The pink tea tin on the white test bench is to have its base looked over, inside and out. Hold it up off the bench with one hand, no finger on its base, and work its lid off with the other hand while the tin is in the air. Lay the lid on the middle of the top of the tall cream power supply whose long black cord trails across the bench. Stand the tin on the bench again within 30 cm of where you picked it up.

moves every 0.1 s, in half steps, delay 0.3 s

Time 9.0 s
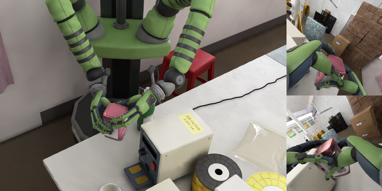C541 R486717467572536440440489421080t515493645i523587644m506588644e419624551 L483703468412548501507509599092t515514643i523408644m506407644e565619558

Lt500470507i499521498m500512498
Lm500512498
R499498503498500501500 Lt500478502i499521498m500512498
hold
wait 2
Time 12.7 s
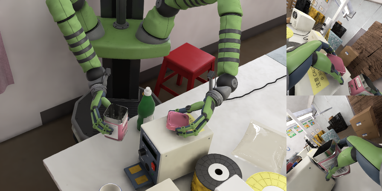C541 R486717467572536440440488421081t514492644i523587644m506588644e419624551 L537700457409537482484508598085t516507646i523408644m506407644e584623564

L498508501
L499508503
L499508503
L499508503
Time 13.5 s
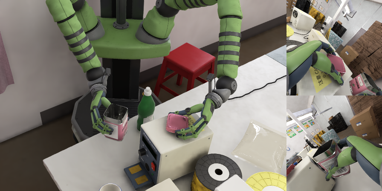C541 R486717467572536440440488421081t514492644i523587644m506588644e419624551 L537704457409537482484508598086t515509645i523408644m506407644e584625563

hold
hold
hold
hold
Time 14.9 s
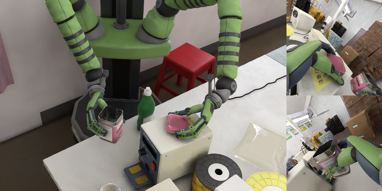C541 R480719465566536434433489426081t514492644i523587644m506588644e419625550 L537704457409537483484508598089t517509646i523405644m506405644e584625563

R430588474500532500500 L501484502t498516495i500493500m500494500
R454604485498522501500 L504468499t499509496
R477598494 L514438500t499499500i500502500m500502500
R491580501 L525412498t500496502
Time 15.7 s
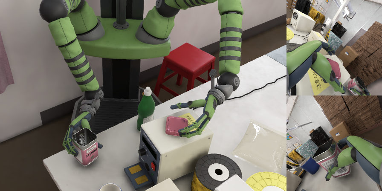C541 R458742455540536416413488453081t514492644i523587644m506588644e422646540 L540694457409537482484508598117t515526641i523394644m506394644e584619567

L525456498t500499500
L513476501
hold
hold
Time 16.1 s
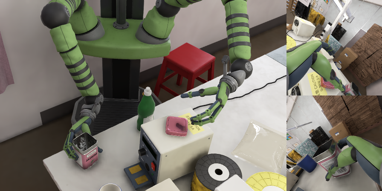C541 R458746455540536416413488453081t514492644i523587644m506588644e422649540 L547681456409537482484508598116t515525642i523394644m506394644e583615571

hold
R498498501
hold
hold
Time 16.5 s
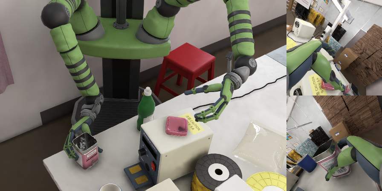C541 R458746455540536416413488453081t515492644i523587644m506588644e423649540 L549679456409537482484508598115t515524642i523394644m506394644e583614571

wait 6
Rt501510502i499490499m500495499
Rt500501500i500499500m500499500
Rt500499500i500501500m500501500
Rt500499503i500501500m500502500
Rt500500502i500502500m500502500
Rt500498500i500502500m500503500
Rt500491498i500510500m500510500
Rt500495499
Rm500506499
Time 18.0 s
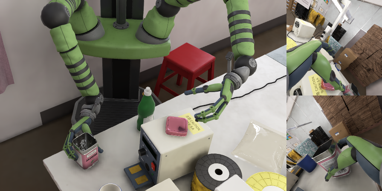C541 R458746455540536416413488453084t515491646i523589644m506590644e422649540 L549679456409537482484508598115t515524642i523394644m506394644e583614571

Rt500497498
hold
Rt500497498
R494496506t500499499
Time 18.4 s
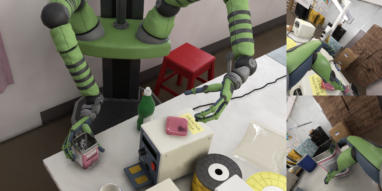C541 R458746455540536416413488453100t515484644i523599644m506599644e422649540 L549679456409537482484508598115t515524642i523394644m506394644e583614571

R486490514
R470480532
R453466548
R438448562
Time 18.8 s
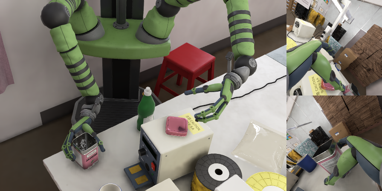C541 R458746455540536416413488453102t515482643i523599644m506599644e422648540 L549679456409537482484508598115t515524642i523394644m506394644e583614571

R429430571
R430418572
R436412566
R447416554
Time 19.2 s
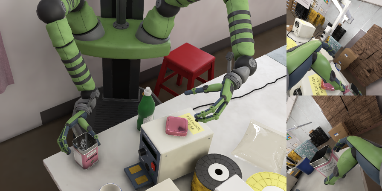C541 R452741461540536416413488453102t515483643i523599644m506599644e418643542 L549679456409537483484508598115t515524642i523394644m506394644e583614571

R462430540 L498498501
R474450527
hold
hold
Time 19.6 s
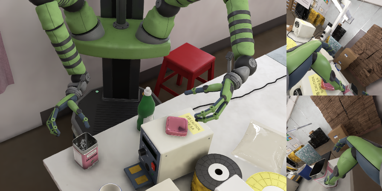C541 R442728472540536416413488453102t515483643i523599644m506600644e409628549 L549678456409537483484508598115t515524642i523394644m506394644e583615571

hold
hold
hold
hold
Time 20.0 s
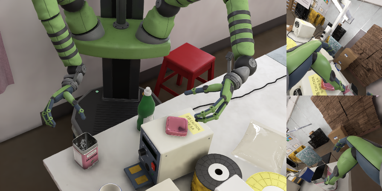C541 R439722475540536416413488453102t515483643i523599644m506600644e406622553 L549679455409537482484508598115t515524642i523394644m506394644e583615571

hold
hold
hold
hold
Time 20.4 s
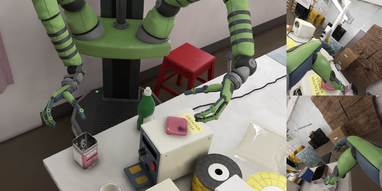C541 R439722475540536416413488453102t515483643i523599644m506600644e406622553 L548679455409537482484508598115t515524642i523394644m506394644e583615571

hold
hold
hold
hold
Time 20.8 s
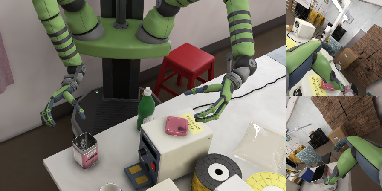C541 R439722475540536416413488453102t515483643i523599644m506600644e406622553 L548679455409537482484508598115t515524642i523394644m506394644e583615571

done
